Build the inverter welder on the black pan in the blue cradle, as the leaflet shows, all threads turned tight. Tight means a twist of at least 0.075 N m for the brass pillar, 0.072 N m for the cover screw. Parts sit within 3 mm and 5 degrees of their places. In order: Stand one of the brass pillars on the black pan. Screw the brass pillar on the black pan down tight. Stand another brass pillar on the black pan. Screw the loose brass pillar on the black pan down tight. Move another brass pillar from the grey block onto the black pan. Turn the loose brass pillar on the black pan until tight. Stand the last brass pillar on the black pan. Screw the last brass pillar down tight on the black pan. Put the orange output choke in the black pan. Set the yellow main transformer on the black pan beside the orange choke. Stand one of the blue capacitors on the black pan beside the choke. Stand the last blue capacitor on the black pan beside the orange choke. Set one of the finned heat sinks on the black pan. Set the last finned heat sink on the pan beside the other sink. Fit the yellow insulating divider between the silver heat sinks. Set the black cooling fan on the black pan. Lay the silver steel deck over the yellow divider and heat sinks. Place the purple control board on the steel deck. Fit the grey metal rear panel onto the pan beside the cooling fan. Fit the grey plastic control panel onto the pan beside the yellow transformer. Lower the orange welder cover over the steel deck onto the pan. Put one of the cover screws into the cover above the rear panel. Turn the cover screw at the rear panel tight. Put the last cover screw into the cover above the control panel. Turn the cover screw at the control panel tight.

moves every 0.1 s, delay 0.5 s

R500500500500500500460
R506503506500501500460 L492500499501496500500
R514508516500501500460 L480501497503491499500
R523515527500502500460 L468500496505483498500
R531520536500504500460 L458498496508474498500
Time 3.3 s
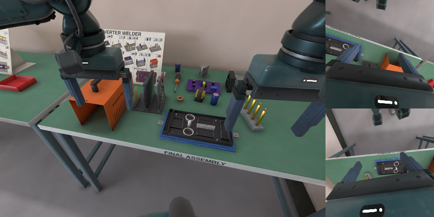C541 R545553296500600500401500511110e615510270 L466557321500600501401500511110e396514296 E506541

R536522540500506500460 L454497497509470497500
R537524541500507499460e506513498 L455497497509469495500
R536524541500508499460 L457498497509469494500
R536523542500508500467 L458499496509469493500
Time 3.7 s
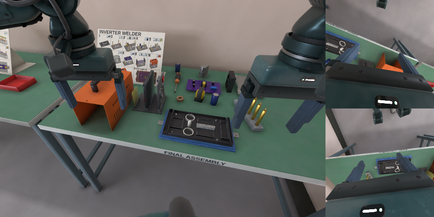C541 R551557303499600499401499513083e617514269 L458557320502600505400502497110e388516290 E506541

R537525543501509500500 L457501494508469491500
R536525543501509499500 L456502492508469490500
R535524542500509499500 L456504490508470490500
R535523543501509500500 L456506488508472489500
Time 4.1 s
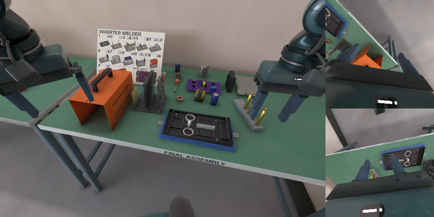C541 R567567320500600499403500523047e620521269 L438556319503598520413513453110e374525273 E506541

R535523543501508500500e486507520 L462506487506477490500e498535456
R534523542501506499500 L472505489504484493500
R529520536501504499500 L484504494502491496500
R521515527501503500500
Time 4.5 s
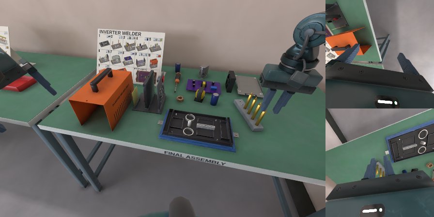C541 R583578339500600498407500536023e618526273 L419557316505594535447532422110e366539251 E506541

R512508516
R504503507 L500500500
hold
R499499501
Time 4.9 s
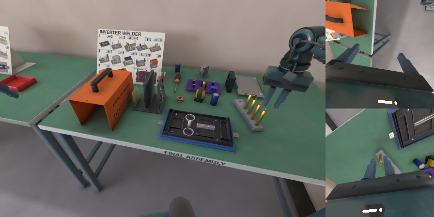C541 R598588356500600498411501545023e611530283 L406559311506590543473543414110e366550236 E506541

hold
R499505502
R499513504500501499500
R499521504
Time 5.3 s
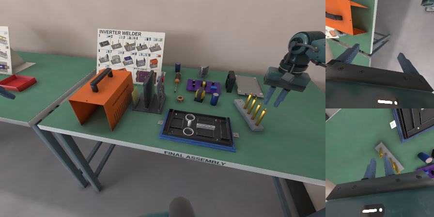C541 R601590360500600499411500546023e608532286 L406559311506590543473543414110e366551236 E506541

R499526502500501500500
R500526501
R500526501
R500523500
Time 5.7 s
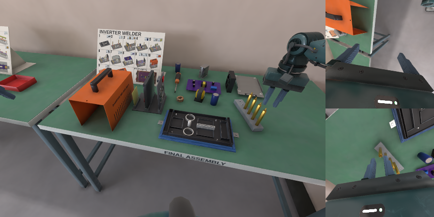C541 R601592361500600499411501547023e607533286 L406559311506590543473542414110e366551236 E506541

R500518499
R500510500
R500504500
hold
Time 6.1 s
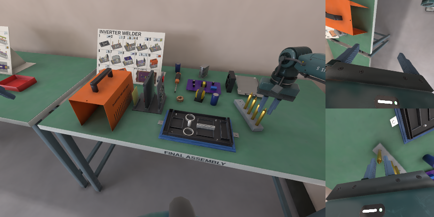C541 R601604362500600499412501547023e606539288 L406559311506590543473542414110e366551236 E506541

R501500500500500500477
hold
R500500500
hold
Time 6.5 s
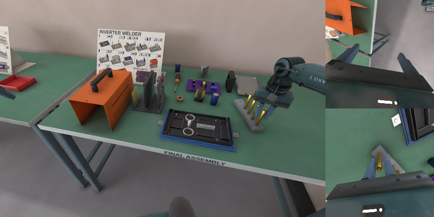C541 R601609361500600499412501547023e606541288 L406559311506590543473542414110e366551236 E506541

hold
hold
R499490500
R499481500
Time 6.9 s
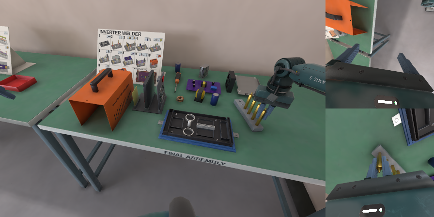C541 R601609361500600499412501547012e606541288 L406559311506590543473542414110e366551236 E506541

R500478500
R500481500
R500489500
hold
hold
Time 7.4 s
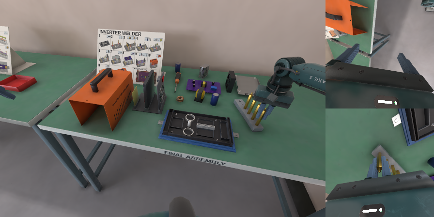C541 R601606361501600499412501547012e606539287 L406559311506590542473542414110e366550236 E506541

R488493499
R474487499500498499500
R461481502500495499500
R452480506500493500500
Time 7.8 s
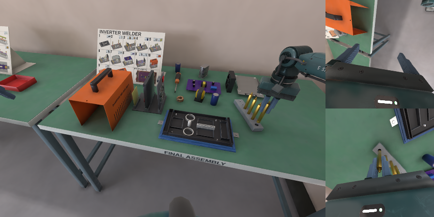C541 R601600361500600499412501547012e607537287 L406559311506590543473542414110e366551236 E506541

R446487511500491501500e475492516
R446497514500489501500e468495520
R450508514500489501500e466504521
R457517513500491500500
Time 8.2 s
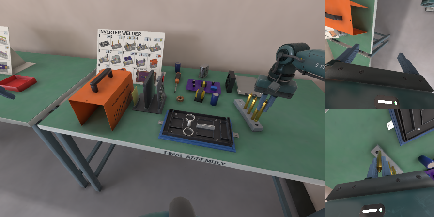C541 R593596361501600499411501545012e605534289 L406559311506590543473542414110e366551236 E506541

R473520508500494500500
R488518504500496500500
R497510501
R499504500
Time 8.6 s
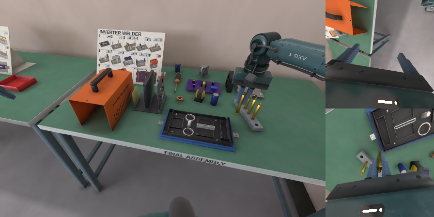C541 R573592366501600500406501534012e596532295 L406559311506590543473542414110e366551236 E506541

hold
hold
R500503501500500501500
R500507501
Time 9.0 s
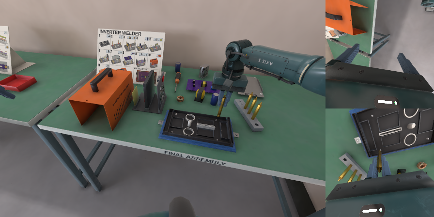C541 R560600370501600499403501524012e586537300 L406559311506590543473542414110e366550236 E506541

R500508501
R500508501
R500508500
R500507500
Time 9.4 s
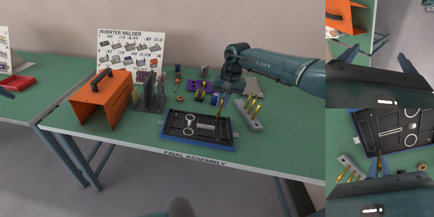C541 R560601370500600499403500524012e586538300 L406559311506590543473542414110e366550236 E506541

R500504500
R500503500500500500500
hold
hold
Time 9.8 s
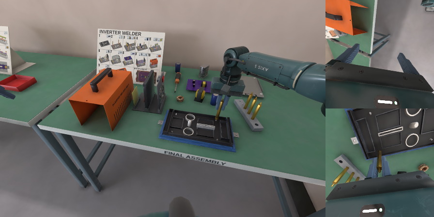C541 R560605370500600499403500524012e585540300 L406559311506590543473542414110e366550236 E506541

R500502500500523500506
R500501500500545500500
R500501500500553500500
R500501500500554500500
R500501500500554499500
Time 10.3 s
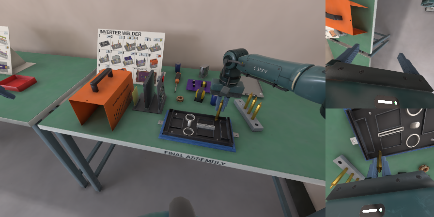C541 R560605370500600500403500524012e585540300 L406559311506590543473543414110e366551236 E506541

R500501500500554499500
R499501501500554500500
R499501501500554500500e497496502
R499501501500554499500
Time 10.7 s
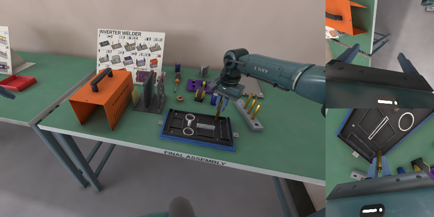C541 R560605370499600500444500583012e585540300 L406559311506590543473542414110e366550236 E506541

R499501501499554500500
R499501502500553500500
R499501502500554500500
R500501502500554500500
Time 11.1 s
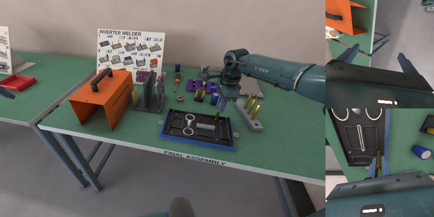C541 R560605370500600500522500598012e585539300 L406559311506590543473543414110e366551237 E506541

R500501502500554500500
R500501502500554500500
R500501502500554500500
R500501502500554500500e497495501
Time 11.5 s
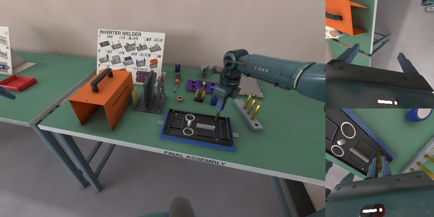C541 R560606370500600500586500551012e585538300 L406559311506590543473543414110e366551236 E506541

R501501502500554500500
R501501502500554500500
R501501502500554500500
R502501502500554500500
